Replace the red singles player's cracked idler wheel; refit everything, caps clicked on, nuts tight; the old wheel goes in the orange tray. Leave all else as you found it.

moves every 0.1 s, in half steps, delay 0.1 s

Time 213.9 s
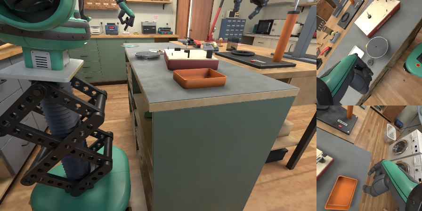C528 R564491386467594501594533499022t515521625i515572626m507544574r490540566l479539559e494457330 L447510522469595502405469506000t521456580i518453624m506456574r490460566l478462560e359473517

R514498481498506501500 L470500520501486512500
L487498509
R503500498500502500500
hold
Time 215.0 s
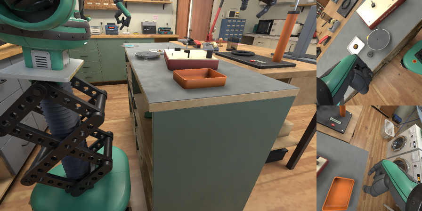C528 R566490383466594502594534494022t515521625i515572626m507544574r490540566l479539559e495457331 L442509526463593500407463498000t521456580i518453624m506456574r490460566l478462560e356471515

hold
hold
Lt501499501i499497501
Lt510491506i498475504m500500511r500501504
Lt524475508i500442499m498479541r499498524l500500511
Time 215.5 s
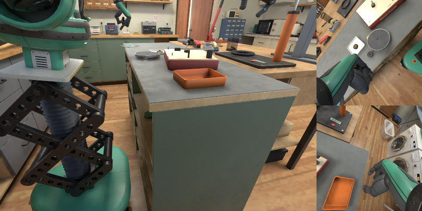C528 R566490383466594502594534494022t515521625i515572626m507544574r490540566l479539559e495457331 L442509526463593500407463498000t521456580i517452625m506456574r490460566l478462560e356471515

Lt530462504i505418479m497430548r496464551l494485535
Lt526457493i510431471m499398517r493410537l485444541
Lt513462482m501418489r494406509l481421515
Lt503477485i506484486r497438484l487434489
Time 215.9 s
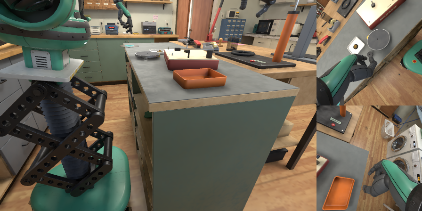C528 R566490383466594502594534494022t515521625i515572626m507544574r490540566l479539559e495457331 L442509526463593500407463498022t554419589i521374613m503391626r486423620l472445598e356471515

Lt496490492i502494493m500488490
Lt495497499i501496495m500494494r499490491l501490491
Lt497500501i501495493m500514510r499493493l506505506
Lt499500501m499521516l506505506
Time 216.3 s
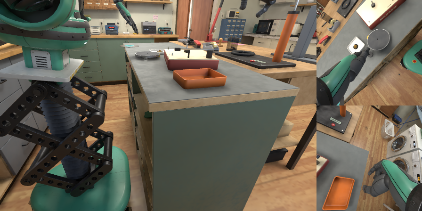C528 R566490383466594502594534494022t515521625i515572626m507544574r490540566l479539559e495457331 L442509526463593500407463498026t557396574i526361602m504350605r483360603l459379587e356471515

Lm499521515l501508508
Lm500521510l496518511
Lm500515506l491520511
Lm500512503l493521509
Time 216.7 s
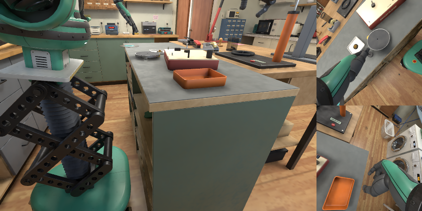C528 R566490383466594502594534494022t515521625i515572626m507544574r490540566l479539559e495457331 L442509526463593500407463498015t556396575i527358599m504375623r482355598l462390597e356471515

Lm500509501l498521506
Lm500508500l502520504
Lm500506500l505519502
Ll506519500
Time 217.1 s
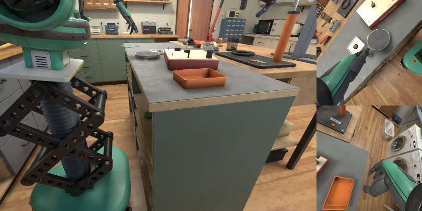C528 R566490383466594502594534494022t515521625i515572626m507544574r490540566l479539559e495457331 L442509526463593500407463498007t556396575i527358599m504391626r482355598l458422608e356471515

Ll507518498
Ll507518496
Ll507517494
Lt502501500l505512495
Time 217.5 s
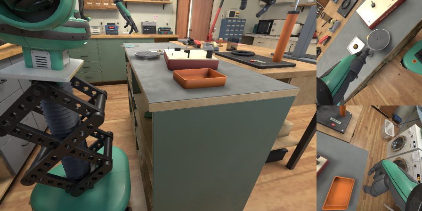C528 R566490383466594502594534494022t515521625i515572626m507544574r490540566l479539559e495457331 L442509526463593500407463498006t556396575i527358599m504393626r482355598l466442606e356471515

Lt520516507i499500499m500498498
Lt529548524i497505504m500490494r501502501l499492504
Lt512582537i496507505m500486491r503508505l495466507
Lt471602533i496509504m500480485r504509505l495439496
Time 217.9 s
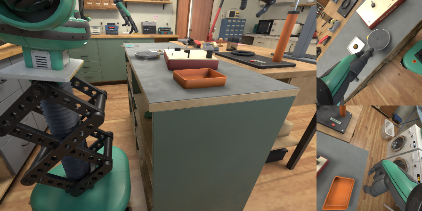C528 R566490383466594502594534494022t515521625i515572626m507544574r490540566l479539559e495457331 L442509526463593500407463498022t574413584i525361602m504390623r482356598l470452603e356471515

Lt434590512r504510504l501439482
Lt444559493l502461479
Lt468529487i500501500l505483486
Lt492512492l503494493
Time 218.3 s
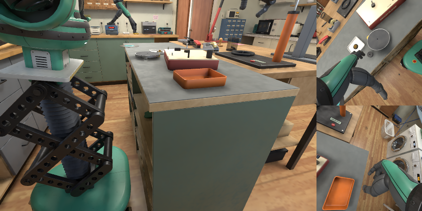C528 R566490383466594502594534494022t515521625i515572626m507544574r490540566l479539559e495457331 L442509526463593500407463498096t526525615i521370607m504371609r487368604l467383593e356471515

Lt500505497l501495494
Lt502502498l500496495
Lt496500498
Lt497500499
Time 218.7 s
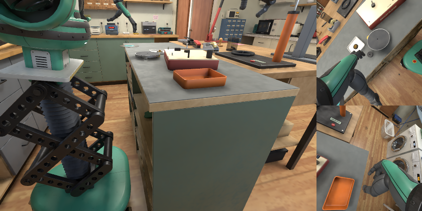C528 R566490383466594502594534494022t515521625i515572626m507544574r490540566l479539559e495457331 L442509526463593500407463498096t519537607i521371607m504370608r487369604l470376585e356471515

hold
hold
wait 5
Lm500507509
hold
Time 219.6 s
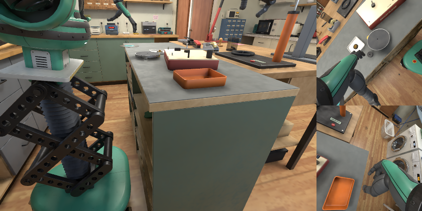C528 R566490383466594502594534494022t515521625i515572626m507544574r490540566l479539559e495457331 L442509526463593500407463498096t515536606i521371607m504370609r487369604l469375584e356471515

Lm500509509
Lm500514508
Lm500515507
Lm500513505
